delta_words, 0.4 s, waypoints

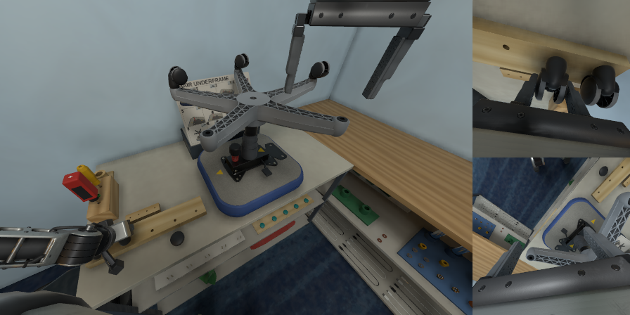R 145 90 253, 0 100 0, -98 0 17, 110. L -387 550 211, -25 85 47, -88 0 -47, 47. Base. Head 10 44. Camera 614, 0 69 72, 100 0 0

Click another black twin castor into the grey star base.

R near 1 L right 54 up 138 away 61 tipaway 0 close 10 B500500500 E500500
